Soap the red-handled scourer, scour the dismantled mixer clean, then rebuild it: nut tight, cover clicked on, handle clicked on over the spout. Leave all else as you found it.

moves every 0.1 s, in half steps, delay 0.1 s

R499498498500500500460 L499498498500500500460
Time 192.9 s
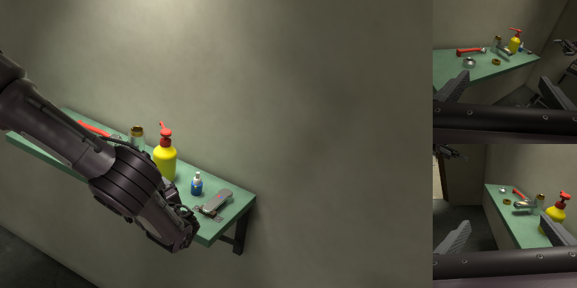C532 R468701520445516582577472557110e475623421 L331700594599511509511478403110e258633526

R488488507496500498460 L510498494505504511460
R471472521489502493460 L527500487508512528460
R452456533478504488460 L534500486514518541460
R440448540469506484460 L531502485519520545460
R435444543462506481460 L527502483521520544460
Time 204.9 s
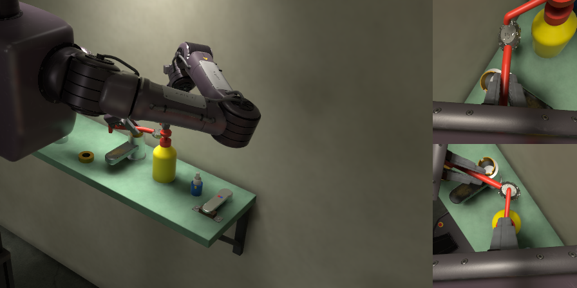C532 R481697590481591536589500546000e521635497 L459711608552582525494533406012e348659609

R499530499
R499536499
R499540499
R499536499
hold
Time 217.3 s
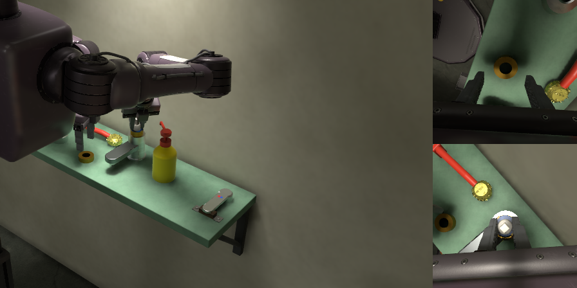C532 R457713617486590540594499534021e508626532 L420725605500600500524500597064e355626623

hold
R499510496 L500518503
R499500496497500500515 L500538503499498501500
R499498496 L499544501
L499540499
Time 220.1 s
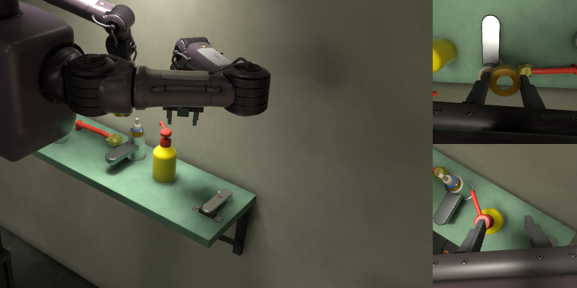C532 R496691586500591542600500500060e525614490 L447700613500600500416500554046e378607620

R568568447500536500500 L549512510500472500500
R564570449501534499500 L528504505500484497500
R561574448501532499500
R560576450499530499500
R555574454499528499500
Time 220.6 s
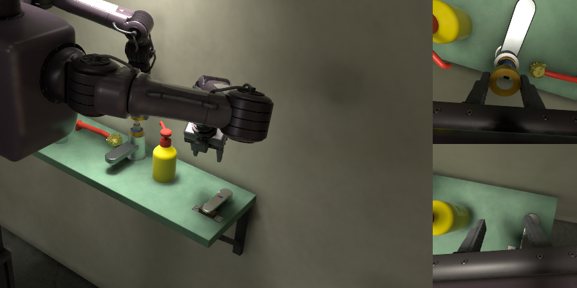C532 R515710572514590541594500467060e524620475 L459703615500600499406500533046e388610616

R548564460501522499500
R537550467501514499500
R519526483
R503506495500502500500
hold
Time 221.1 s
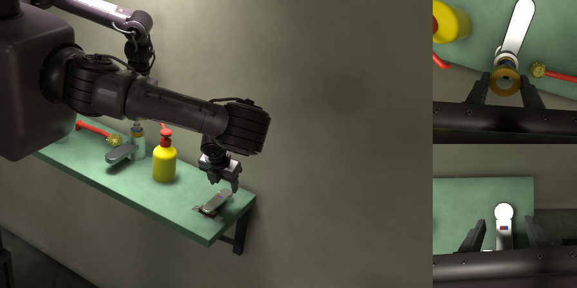C532 R527726563521590538587500451060e523624471 L459703615500600499406500534046e388610616

hold
hold
hold
R497496500 L497498500
hold
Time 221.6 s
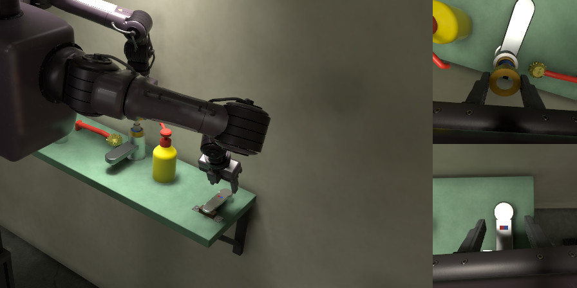C532 R527726563521590537587500451060e523624471 L458703615500600499406501534046e388610616

hold
L494498500
hold
hold
L496510498501500501500
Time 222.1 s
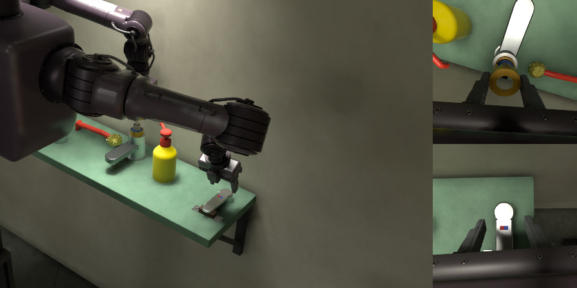C532 R527725563521590537587500451060e523624471 L458703616500600499406501534046e387610617

R497498500 L496524498
L496538498501498499500
L497542500
L497536500500500500500
L496528498
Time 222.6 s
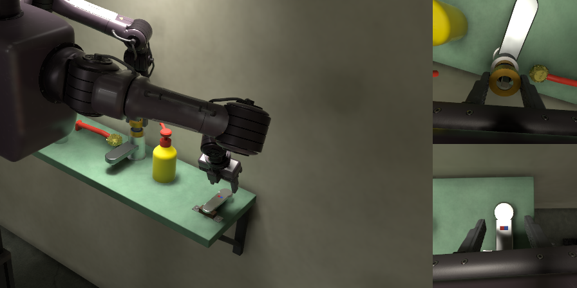C532 R527725563521590537587500451060e523624472 L458711616500600500406500533046e388615616

L496522498
L496520498
hold
L497502500
hold
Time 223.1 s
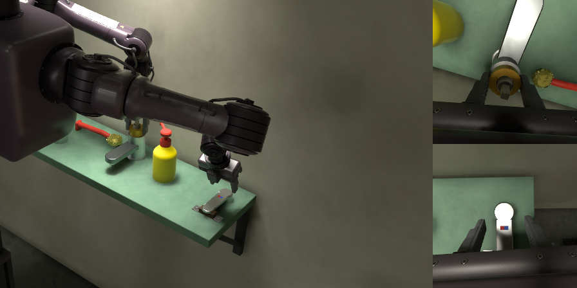C532 R527725563521590537587500451060e523624471 L458716615500600500406500533046e390618616

hold
L497498500
hold
hold
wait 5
L497500500500550500500
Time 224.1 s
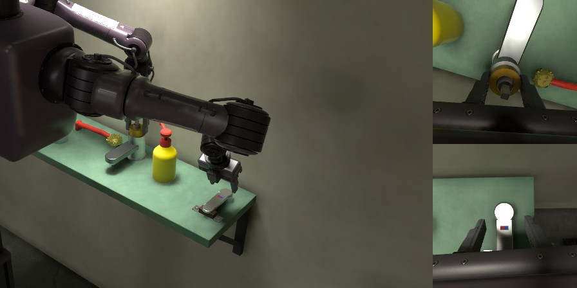C532 R527725563521590537587500451060e523624472 L458716615500600500406500533046e389618616

L497502500500600500500
L497502500500616500500e517470493
L499502499500618500500
L499502499500618500500
L499502499500618500500e516468488
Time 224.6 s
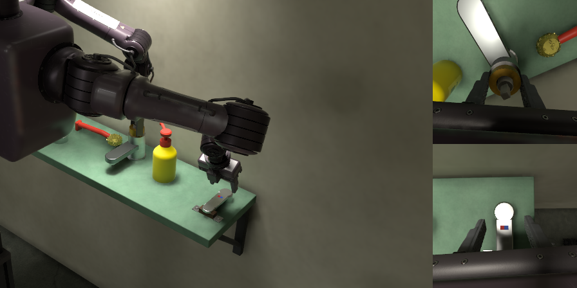C532 R527725563521590537587500451060e523624472 L458716615500600500470500595046e392612614

L499502499500618500500
L499502499500618500500
L497502497500620500500e515488490
L497502497500612500510e507500496
L497502497499566499500
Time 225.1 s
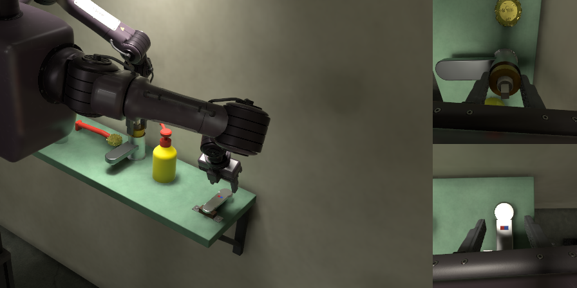C532 R527725563521590537587500451060e523624472 L458717616500600500572500570046e395605612

L497502497499512499500e498522504
L497502497500452500500
L496500498500404500500
L496500501500386500500
L496500501500382500500
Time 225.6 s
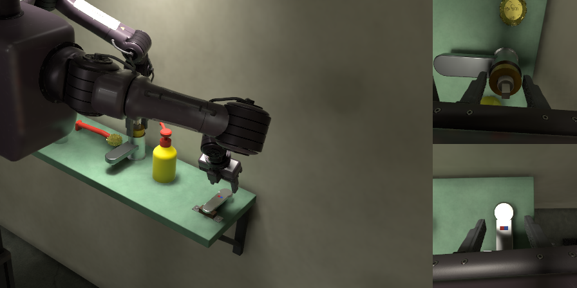C532 R527725563521590537587500451060e523624472 L458717615500600500548500588056e393610614

L496498498500382500500e498524504
L497498500500382500500
L499498499500382500500
L496502498500382500500e500532500
L496500501500382500500
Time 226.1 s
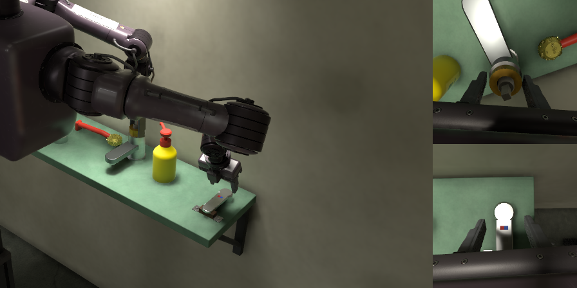C532 R527725563521590537587500451060e523624472 L458717615500600500443500582056e390619616

L497498500500390500480
L496500498500434500500
L497500497500488500500
L499498499500550500500
L496498498500596500500e513470497
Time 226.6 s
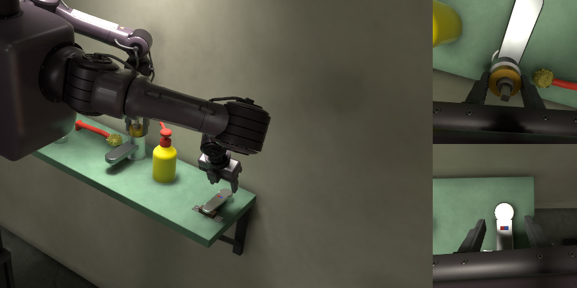C532 R527725563521590537587500451060e523624472 L458717616500600500408500539047e388624616

L496498498500614500500
L496498498500618500500
L496498498500618500500
L496498498500618500500e517466493
L497498500500618500500
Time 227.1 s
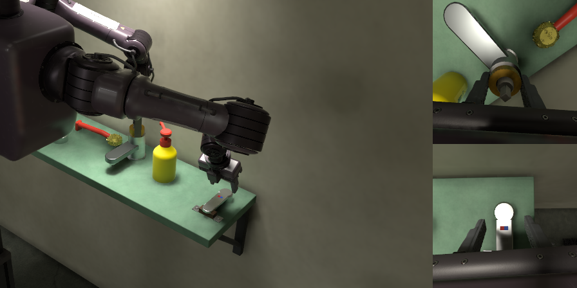C532 R527725563521590537587500451060e523624472 L458718616500600500491500600046e390617615

L497498500500618500500
L497498500500618500500
L497496500500610500510e521468484
L497496500500566500500
L497496500500512500500
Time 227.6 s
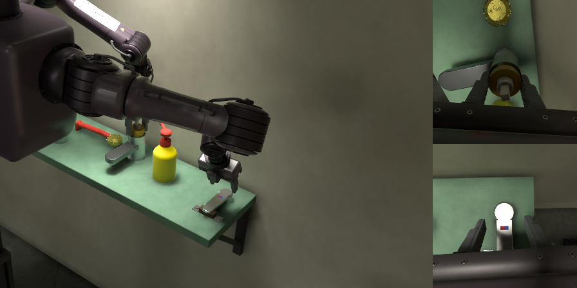C532 R527725563521590537587500451060e523624472 L458718615500600500582500558046e394607613

L497496500500452500500
L497496500500406500500
L496500498500386500500e494536505
L496500498500382500500
L496500498500382500500
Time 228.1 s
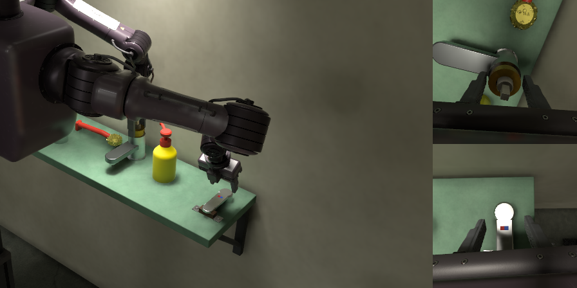C532 R527725563521590537587500451060e523624471 L458717615500600500529500596056e392611614

L497500500500380500500e497534503
L497498500500382500500
L496498498500382500500
L496500498500382500500e499530499
L497500500500390500479
